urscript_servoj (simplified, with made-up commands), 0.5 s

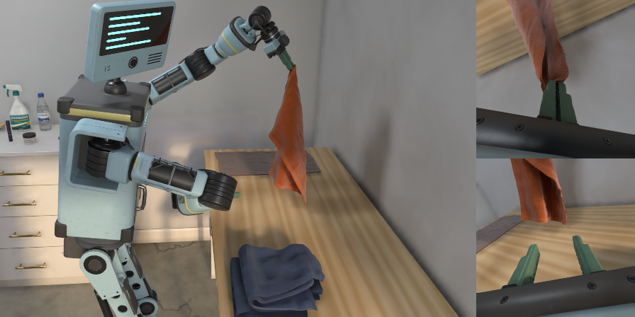R joints 86 14 -126 121 -25 -87 114, 398 34 989, 87 46 -16, 47 -88 2, 52. L joints 122 19 -66 50 -110 98 -9, 630 210 1418, 57 -2 -82, 50 80 33, 3. Torso joints 514. Base. Camera 245 -1520 1772, 10 92 -38, 99 -11 1
right: servoj([1.4956, 0.2526, -2.2058, 2.1159, -0.4413, -1.5165, 1.9856])
right: rq_move(135)
left: servoj([2.1334, 0.3252, -1.1515, 0.8784, -1.9248, 1.7109, -0.1562])
left: rq_move(249)
set_torso([0.514])
set_base([0.000, 0.000, 0.0000])

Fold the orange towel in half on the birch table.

right: servoj([1.4830, 0.2574, -2.2117, 2.1426, -0.4564, -1.5437, 1.9730])
left: servoj([2.1745, 0.2719, -1.1676, 0.7620, -1.8579, 1.8073, -0.4647])
